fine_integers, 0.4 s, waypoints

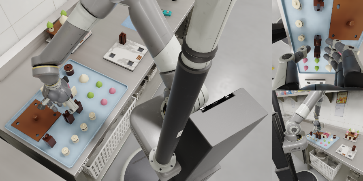R 378 375 130, 0 -1 -100, 86 51 0, 45, tips 0 -35 176, 30 33 178, 0 33 178, -30 33 178. Base. Camera -227 360 1031, 49 -28 -83, -49 -87 1
37828,37485,13035,15606,27223,-82,4539,0,-3544,17604,3034,3341,17808,0,3325,17847,-3034,3338,17807,0,0,0

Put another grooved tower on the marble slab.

37419,37996,12513,15341,27395,-30,4516,0,-3565,17601,3034,3350,17801,0,3334,17841,-3034,3349,17801,-10,-1,5
